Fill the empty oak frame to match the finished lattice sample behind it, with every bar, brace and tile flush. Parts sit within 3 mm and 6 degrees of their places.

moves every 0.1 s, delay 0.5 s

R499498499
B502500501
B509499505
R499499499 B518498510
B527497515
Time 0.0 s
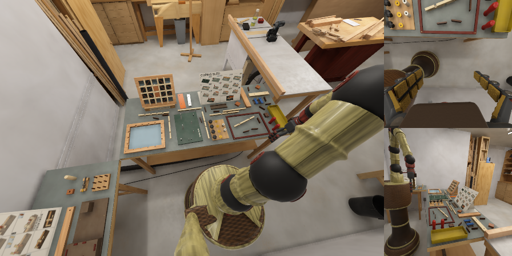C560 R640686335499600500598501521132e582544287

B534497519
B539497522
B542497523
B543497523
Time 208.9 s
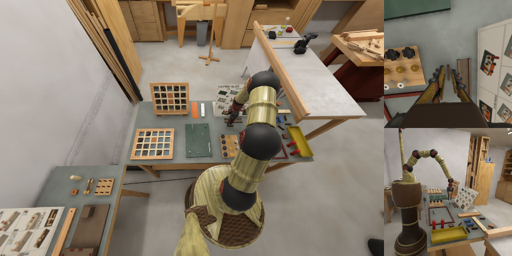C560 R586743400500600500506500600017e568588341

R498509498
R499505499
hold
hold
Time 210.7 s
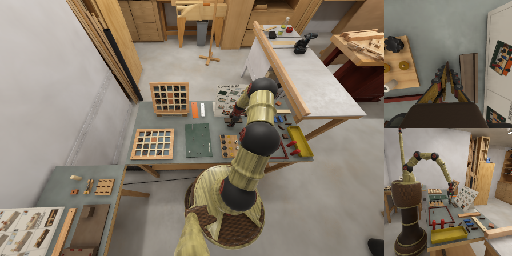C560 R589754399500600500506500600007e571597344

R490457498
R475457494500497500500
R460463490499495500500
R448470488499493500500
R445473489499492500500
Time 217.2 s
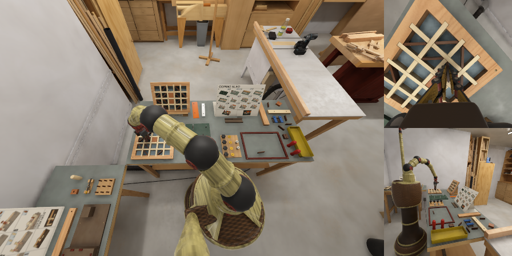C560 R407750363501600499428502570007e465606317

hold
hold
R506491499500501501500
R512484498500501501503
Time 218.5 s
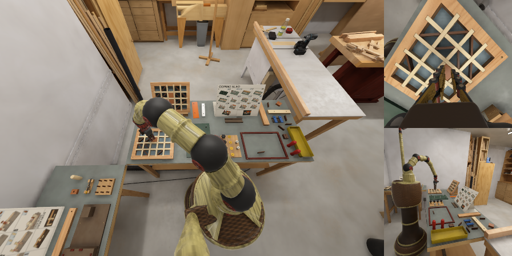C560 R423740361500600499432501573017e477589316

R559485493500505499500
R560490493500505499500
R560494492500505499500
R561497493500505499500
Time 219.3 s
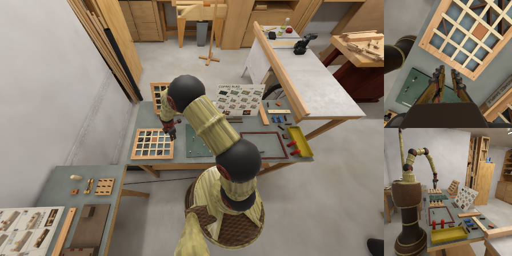C560 R468728356499600499442500581017e502567313

R561499492500505499500
R561499493500504499500
R561499493500504499500
R561499493500505499500
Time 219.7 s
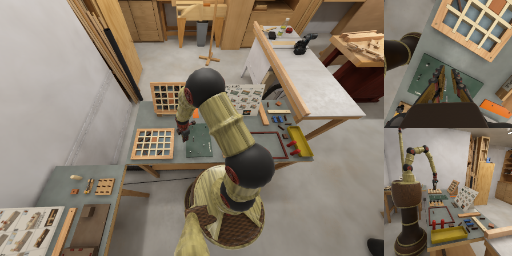C560 R495728353499600500449500586017e515563313

R561499493500505498500
R562499493500505498500
R561499493500505499500
R561499493500505499500
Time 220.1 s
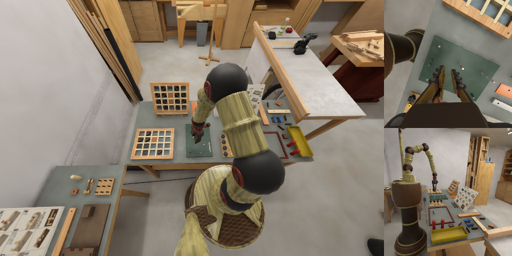C560 R518728349499600499454500589017e528560314

R562499493500505498500
R562499493500505498500
R561499492500505499500
R561499492500505499500
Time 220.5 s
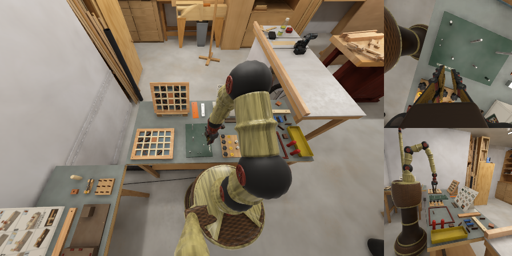C560 R539728347499600500460500591017e543559313

R561499492500505498500
R561499493499505498500
R561499493499505498500
R561500493500505498500
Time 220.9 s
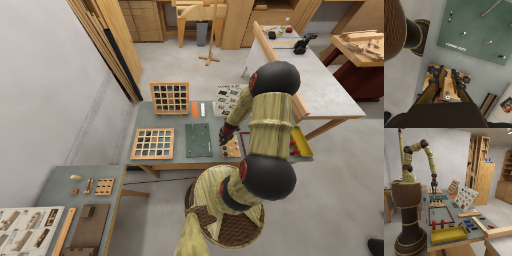C560 R563728344499600500466500594017e558559312

R561501492500505498500
R559507492500505499500
R558512493500504499500
R556517493499504499500
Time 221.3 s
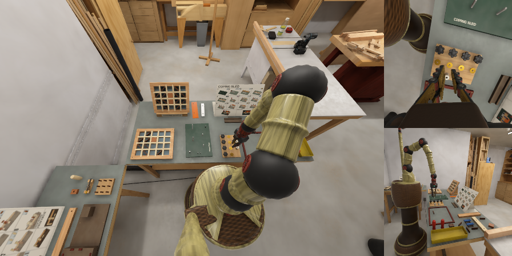C560 R586728341499600500473500596017e572561309

R554518494499504498500
R546516494500504498500
R537513495500503498500
R527509496500502499500
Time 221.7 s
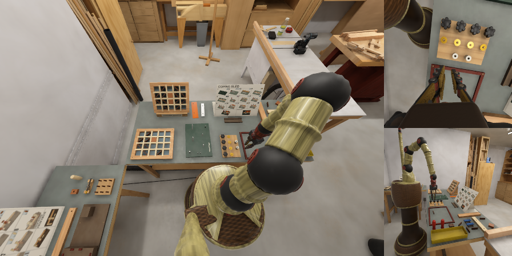C560 R610730338498600500479499598017e587565306

R519506497500502499500
R510504498
R503504499
hold
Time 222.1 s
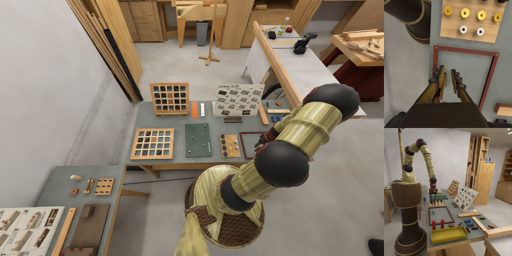C560 R629737336499600500485500599017e598573306

hold
hold
hold
hold
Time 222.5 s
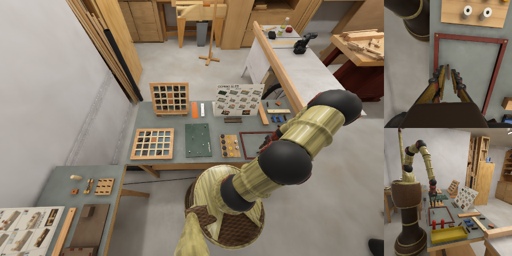C560 R636741335499600500487500599017e602577306

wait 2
R498499499
hold
R498498499
hold
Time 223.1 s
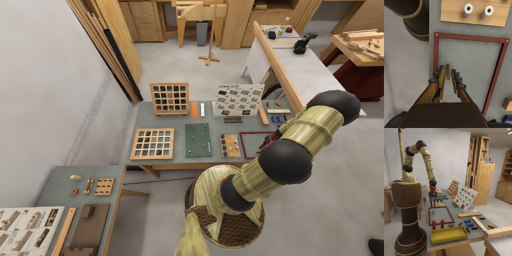C560 R636741335500600500487500599017e602577306

hold
R507506500
R515514501
R516519501
R512518500
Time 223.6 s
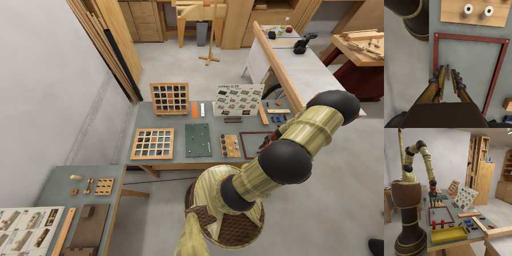C560 R636741335500600500487500599017e602577306

R505516499
R500514498
R498510499
R499507499
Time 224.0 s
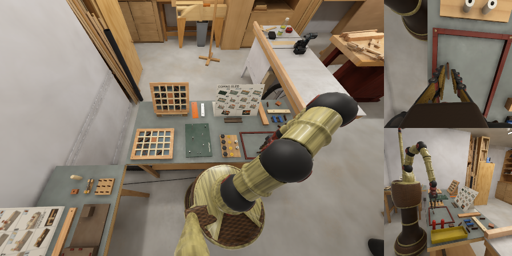C560 R641747336499600500487500599017e606582307

hold
hold
R499498499
hold
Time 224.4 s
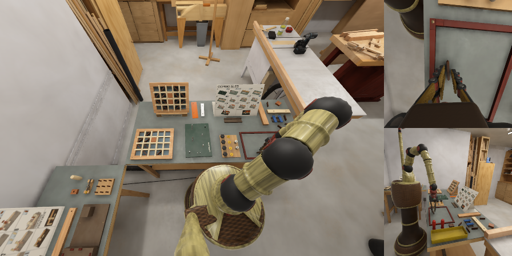C560 R641753336500600500487500599017e608587309

hold
R499499499500500500483
hold
hold
hold
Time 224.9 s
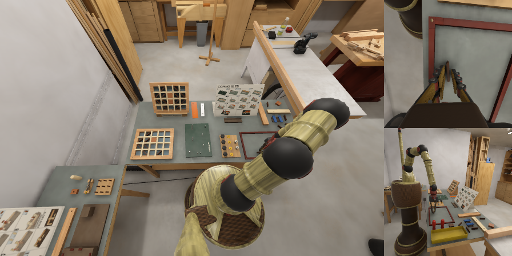C560 R641754336500600500487500599017e609588309

hold
hold
hold
hold
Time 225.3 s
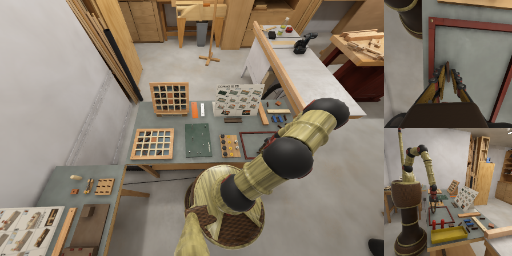C560 R641754336500600500487500599012e609588309

R499493499
R499484499
R498471499
R494460499
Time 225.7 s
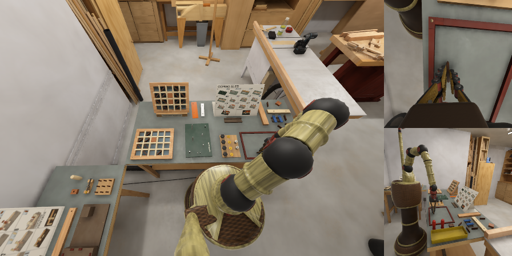C560 R641754336500600500487500599007e609588309

R483457500500498500500
R466460501500497500500
R452467501500496500500
R445471502500495501500
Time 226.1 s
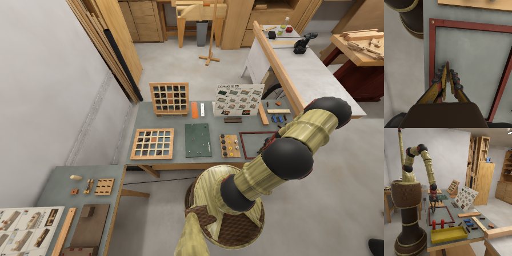C560 R641749336500600500487500599007e607584308

R444476503499494501500
R443480503499495501500
R441486502500495501500
R440492502500495502500
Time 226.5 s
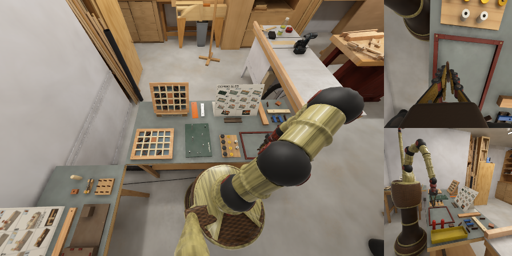C560 R630733337501600500483500599007e595570305

R439497502500494502500
R439499503500494502500
R438499503500494501500
R438499502500494501500
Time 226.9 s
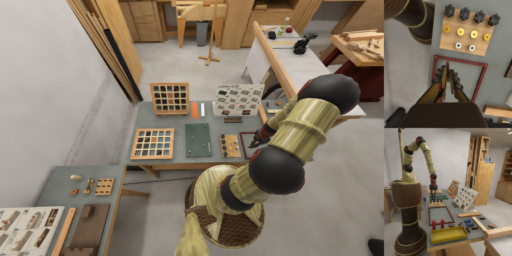C560 R608725338502600500476501597007e580560304

R438499502500494501500
R438499502500495502500
R438499503500495502500
R439500503500495502500
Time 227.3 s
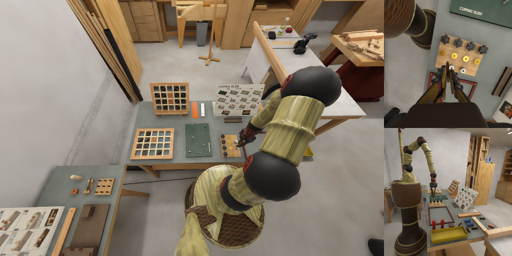C560 R584724340501600499469501595007e567557307

R439500503500494502500
R438499502500494502500
R438499502500494502500
R439499502500495502500
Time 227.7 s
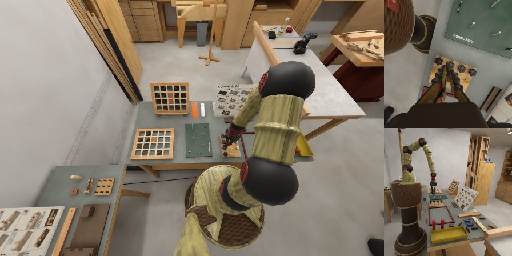C560 R560724341501600499462502592007e553556309

R439500503500495502500
R439499503500494502500
R439499503500494501500
R440499503500494501500
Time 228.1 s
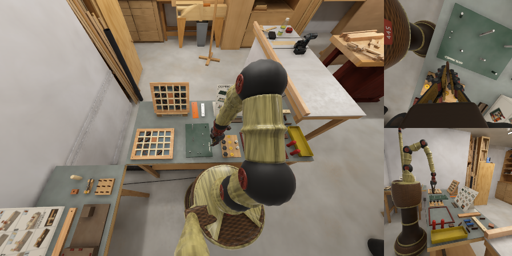C560 R536724343501600499454502589007e538556309

R440499503499495502500
R440499503499495502500
R440499503499495502500
R440499503500494501500
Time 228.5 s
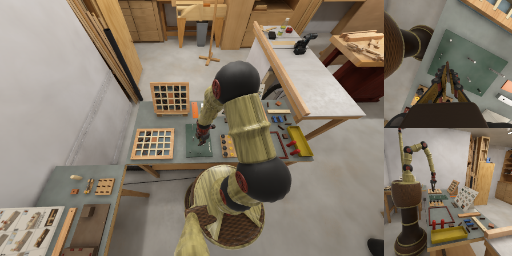C560 R512724344502600499448502585007e524557309

R440500503500494501500
R440502503500494501500
R442509503499495502500
R444517503499495502500
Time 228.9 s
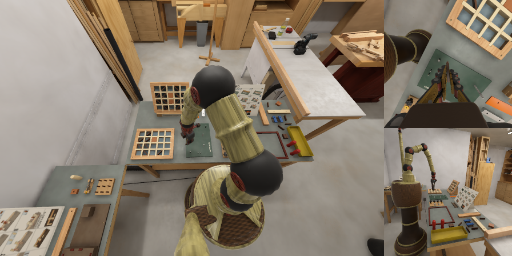C560 R488724346502600498442502581007e511560309

R448524503500495501500
R450527503500495501500
R455526502500496502500
R462522502500497502500
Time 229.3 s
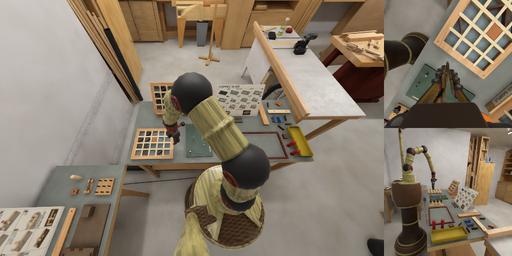C560 R465726348502600498436502576007e498566309

R472517501501497502500
R480512501501498501500
R488508500
R495505500
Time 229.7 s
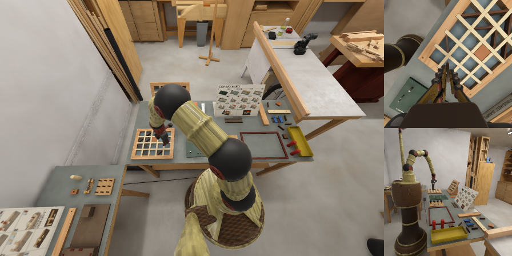C560 R445736349502600497431503572007e485578312

R500503500
hold
hold
hold
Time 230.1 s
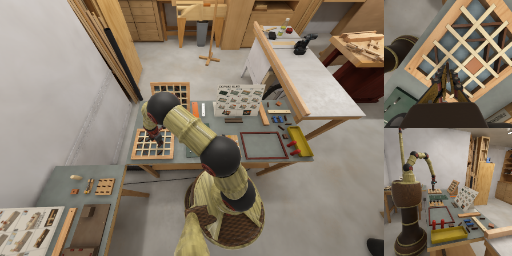C560 R436742350501600498429502570007e479585312

hold
hold
hold
R502498499
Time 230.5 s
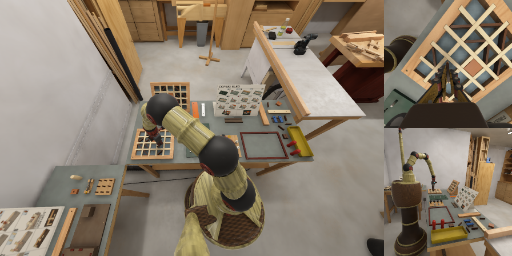C560 R435744350501600498429502570007e478586313

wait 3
R502502499
R501505499
R501506498
R501504499
R501505499
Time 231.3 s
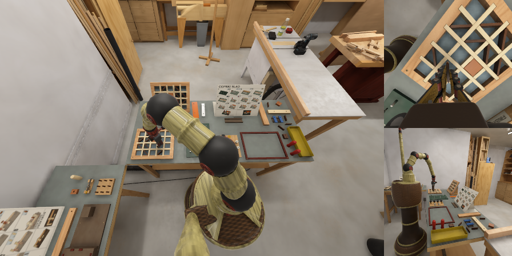C560 R435744350501600498429502570007e478586313

R502506499
R501506499
R502505499
R501503499
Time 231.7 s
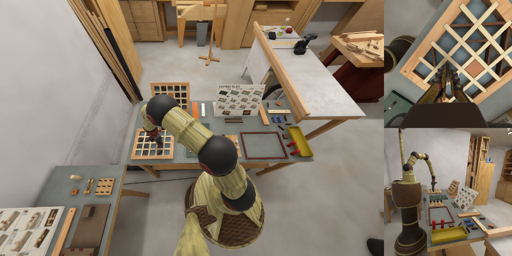C560 R436746350501600498429502570007e477588313

hold
hold
hold
R501498499500499500510
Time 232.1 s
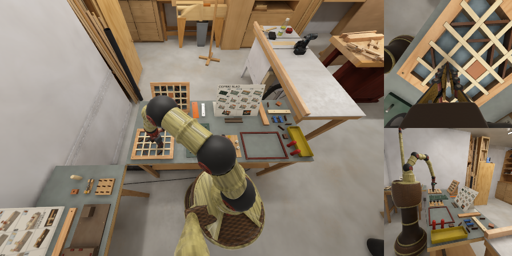C560 R436750350501600498429502570007e477590314

R501498499500499500507
hold
hold
Re496501506
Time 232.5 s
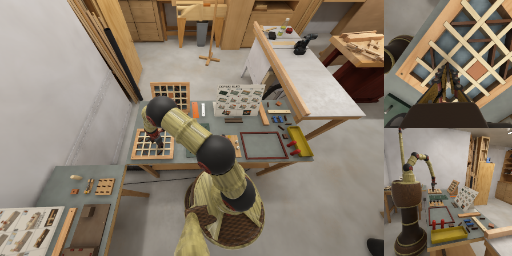C560 R436750350501600498429502570007e476590314

hold
hold
hold
R505491501500502500500
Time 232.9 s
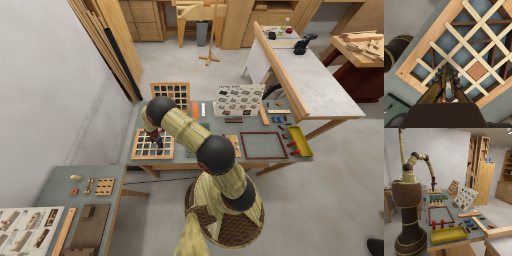C560 R435750350501600498428502570011e476590314

R509483504500504500503
R518475510500507501500
R529472514500511500500
R538470519500515500500
R542469522500517500500
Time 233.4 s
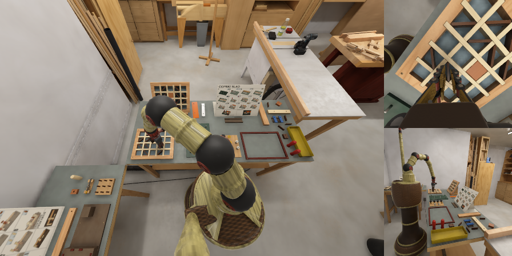C560 R436750349501600498428502570014e476589315

R544470524500519500500
R545473524500519499500
R546480525500519499500
R547488525500520499500
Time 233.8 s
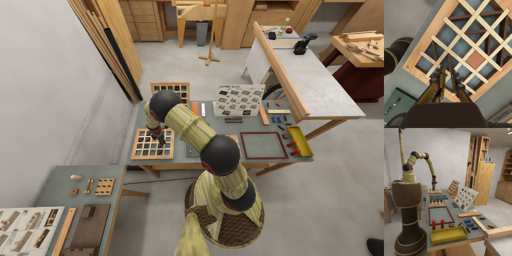C560 R444740354501600498437502578017e485580316

R548494526501520499500
R548497526501520499500
R548498526501520499500
R548498526500520500500
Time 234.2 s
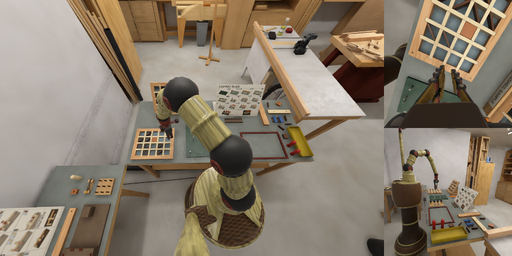C560 R461730364500600498459502591017e498572319

R548498525500520500500
R548498525501520499500
R548498525501520499500
R547497526501520499500
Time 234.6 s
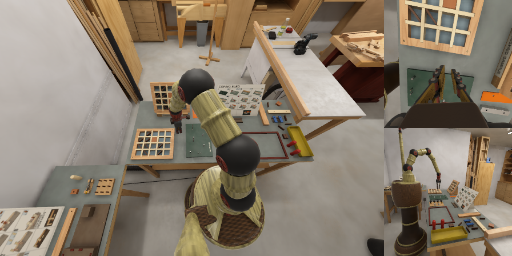C560 R479728374499600499486501599017e509571324

R547497526500520499500
R547498526500520499500
R548500526501520499500
R548500525501519499500
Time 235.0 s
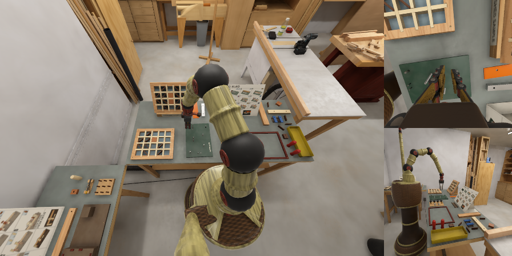C560 R498727384499600499514501599017e519571329

R547501524501519499500
R544501524501518499500
R539503520501516499500
R532503517500513499500
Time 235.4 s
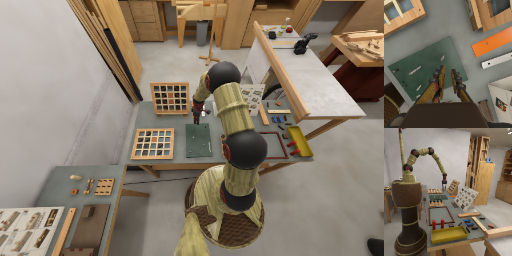C560 R516727395499600499541501591017e530573334

R523502512500510499500
R515500508501507499500
R507499503
R502498500501501500500
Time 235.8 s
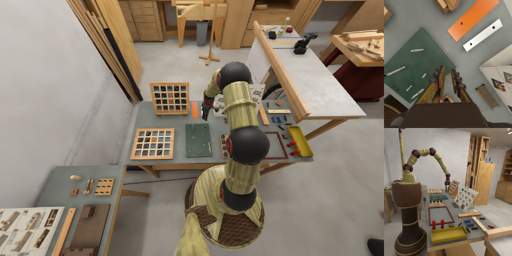C560 R534728405499600500563501578017e539577339

hold
hold
hold
hold
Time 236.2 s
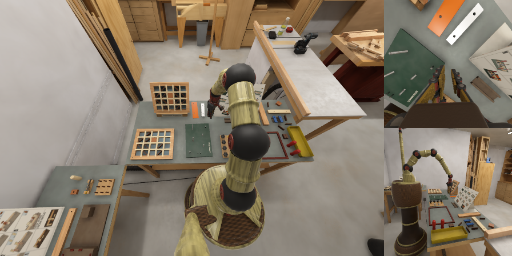C560 R543730409500600500572500569017e543580340

hold
hold
R499498498
hold
hold
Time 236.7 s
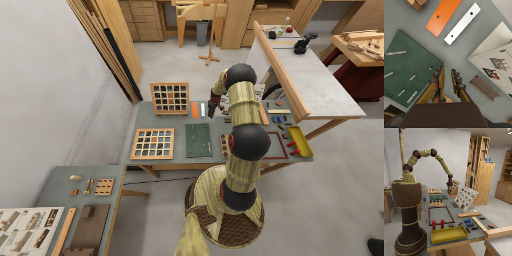C560 R543730410500600500573500569017e543580341

hold
B500498500
B500491500
B499480500
R503499500 B498469500
B498460500
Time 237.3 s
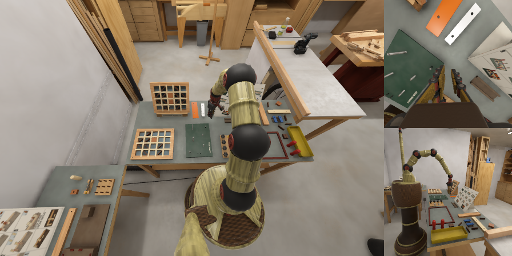C560 R543730409500600500573500569017e543580341

B498451500
B497443500
B497437499
B497434499
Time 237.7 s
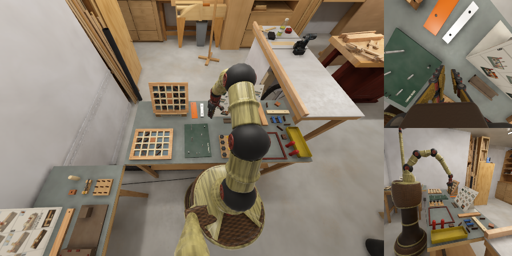C560 R544729410501600500573499569017e546580341

B497432499
B497432500
B497434500
B497438500
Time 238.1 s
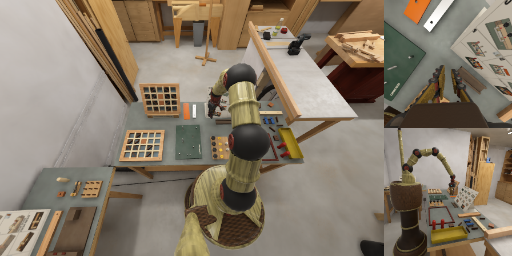C560 R543730410500600500573500569017e544580341

B497443499
B497450499
B498459500
B499468500
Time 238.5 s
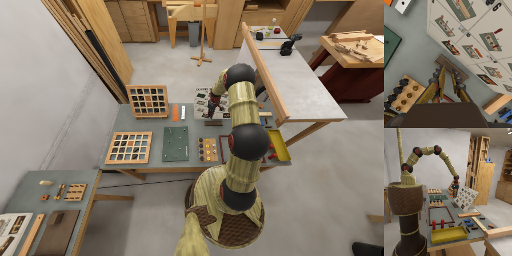C560 R542730409500600500573500569017e542580341

B499479500
B499490500
hold
hold
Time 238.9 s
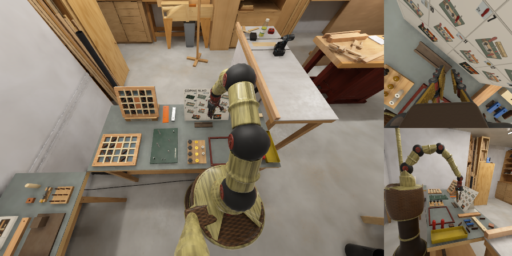C560 R542730409500600500573500569017e541580341

hold
hold
hold
hold
